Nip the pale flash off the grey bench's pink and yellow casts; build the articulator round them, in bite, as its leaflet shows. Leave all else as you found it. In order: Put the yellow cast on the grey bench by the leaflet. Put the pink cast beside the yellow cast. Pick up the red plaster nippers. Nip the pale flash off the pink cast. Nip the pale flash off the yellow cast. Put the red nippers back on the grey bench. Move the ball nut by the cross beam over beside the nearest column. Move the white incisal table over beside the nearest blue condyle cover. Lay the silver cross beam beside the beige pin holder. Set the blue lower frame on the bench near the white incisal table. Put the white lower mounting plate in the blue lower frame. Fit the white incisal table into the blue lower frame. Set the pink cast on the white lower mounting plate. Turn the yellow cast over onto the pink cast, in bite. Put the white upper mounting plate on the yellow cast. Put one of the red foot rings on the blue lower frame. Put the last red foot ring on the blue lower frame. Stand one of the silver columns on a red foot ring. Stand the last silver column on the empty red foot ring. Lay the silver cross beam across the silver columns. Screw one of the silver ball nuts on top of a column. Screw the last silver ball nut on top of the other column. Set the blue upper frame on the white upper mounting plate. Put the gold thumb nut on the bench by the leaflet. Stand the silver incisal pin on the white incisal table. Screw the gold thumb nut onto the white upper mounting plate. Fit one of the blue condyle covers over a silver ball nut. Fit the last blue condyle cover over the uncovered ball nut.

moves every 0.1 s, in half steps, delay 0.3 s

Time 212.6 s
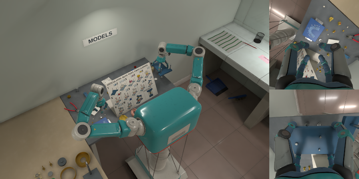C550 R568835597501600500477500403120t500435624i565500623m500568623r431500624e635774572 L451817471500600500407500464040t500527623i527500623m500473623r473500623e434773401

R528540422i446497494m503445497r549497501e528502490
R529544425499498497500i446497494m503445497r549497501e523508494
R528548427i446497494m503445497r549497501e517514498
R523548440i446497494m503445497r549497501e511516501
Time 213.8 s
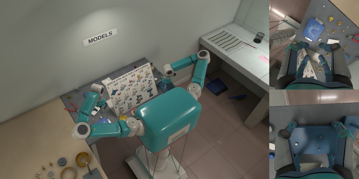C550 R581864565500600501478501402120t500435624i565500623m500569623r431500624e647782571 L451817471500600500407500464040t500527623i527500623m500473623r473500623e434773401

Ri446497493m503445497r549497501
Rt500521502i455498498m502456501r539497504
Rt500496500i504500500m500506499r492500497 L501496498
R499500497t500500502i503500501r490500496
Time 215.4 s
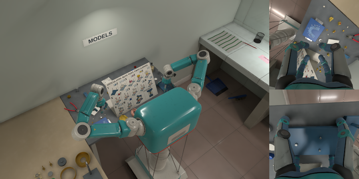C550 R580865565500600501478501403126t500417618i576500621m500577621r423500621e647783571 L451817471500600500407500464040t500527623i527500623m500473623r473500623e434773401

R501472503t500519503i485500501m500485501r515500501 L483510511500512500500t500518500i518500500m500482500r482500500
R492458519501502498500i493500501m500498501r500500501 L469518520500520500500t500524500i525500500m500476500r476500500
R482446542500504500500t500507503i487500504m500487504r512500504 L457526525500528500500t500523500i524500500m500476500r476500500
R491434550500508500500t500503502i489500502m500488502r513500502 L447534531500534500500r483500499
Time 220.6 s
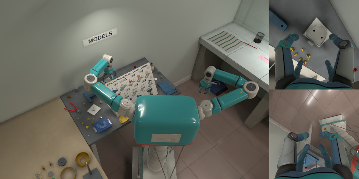C550 R649833529500600500414500450040t500473623i526500623m500526623r473500623e704773480 L458848576500600499441501580104t500559624i558500623m500442624r441500623e432788508

hold
L498498499
hold
hold
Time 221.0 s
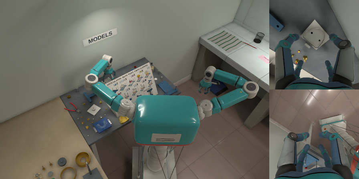C550 R649833529500600500414500450040t500473623i526500623m500526623r473500623e704773480 L457850579500600500437500578104t500559624i558500623m500442624r441500623e433789510

hold
L491502500
L484510500
L481518501
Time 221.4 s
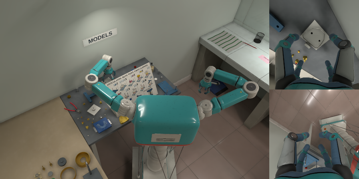C550 R649833529500600500414500450040t500473623i526500623m500526623r473500623e704773481 L457850579500600500437500578104t500559624i558500623m500442624r441500623e433789510

L483524502
L488528501
L493530501502500501500
L496532500
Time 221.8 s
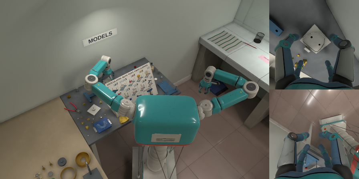C550 R649833529500600500414500450040t500473623i526500623m500526623r473500623e704773481 L453853579500600500437500578104t500559624i558500623m500442624r441500623e432790510

L500530500
L501526498
L501520498
L501512498
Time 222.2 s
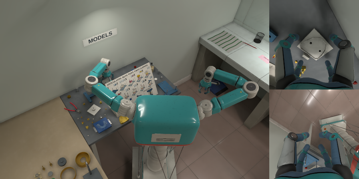C550 R649833529500600500414500450040t500473623i526500623m500526623r473500623e704773481 L452860579500600500437500578104t500559624i558500623m500442624r441500623e432793510

L500506500
hold
L499504497
hold
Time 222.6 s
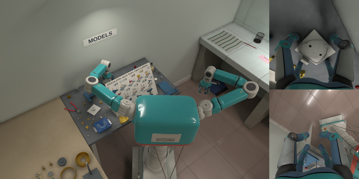C550 R649833529500600501414500450040t500473623i526500623m500526623r473500623e704773481 L452864579500600500437500578104t500559624i558500623m500441623r441500623e432795510

hold
Lt500494500i495500500m500505500r506500501
Lr506500500
hold
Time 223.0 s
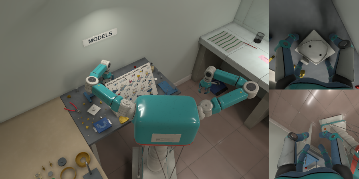C550 R649833529500600500414500450040t500473623i526500623m500526623r473500623e704773481 L452864579500600500437500578104t500559624i558500623m500441623r441500623e432796511

L499504497i495500500m500506500r506500500
Li494500500r506500500
Lt500503499m500506500r506500500
Li494500501m500506501r506500501
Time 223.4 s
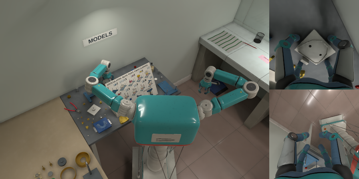C550 R649833529500600500414500450040t500473623i526500623m500526623r473500623e704773481 L452864579500600500437500578098t500554623i556500623m500443623r445500623e432796511

Lt500503500i494500501m500507501r507500501
hold
Li495500500
Li495500500m500505500r505500500
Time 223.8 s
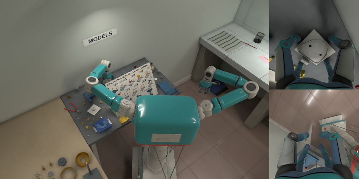C550 R649833529500600501414500450040t500473623i526500623m500526623r473500623e704773481 L452864579500600501437500578097t500556623i553500623m500446623r448500623e432796510

Li495500500m500505500r505500500
Li495500500m500505500r505500500
Lm500506500r505500500
Li495500500r505500500
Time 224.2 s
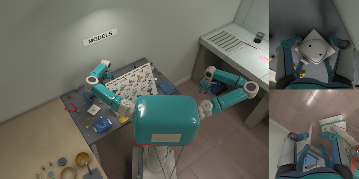C550 R649833529500600501414500450040t500473623i526500623m500526623r473500623e704773481 L452864579500600501437500578095t500557623i550500623m500449623r451500623e432795510

Li495500500m500506500r505500500
Lr505500501
Li499500501m500506501r501500501
hold
